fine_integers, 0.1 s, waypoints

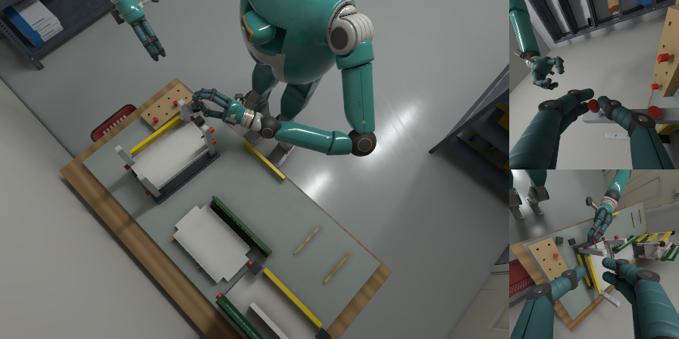R 468 -90 316, 4 60 -80, 28 76 59, 23, tips 0 -21 145, 12 20 147, -12 20 147. L 446 22 176, 44 -86 24, 35 -9 -93, 7, tips 0 13 145, 12 -8 146, -12 -13 147. Base. Camera 736 526 1092, -25 -23 -94, -70 72 1
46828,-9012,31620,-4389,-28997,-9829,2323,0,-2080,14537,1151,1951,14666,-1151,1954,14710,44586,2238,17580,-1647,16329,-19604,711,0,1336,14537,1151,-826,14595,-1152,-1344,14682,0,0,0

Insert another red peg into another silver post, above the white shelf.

46838,-9036,31639,-4307,-29081,-9803,2340,0,-2132,14623,1152,1960,14661,-1152,1963,14705,45350,2179,17567,-1653,16332,-19611,36,0,1050,14439,1152,-713,14543,-1151,-925,14553,-16,10,-8
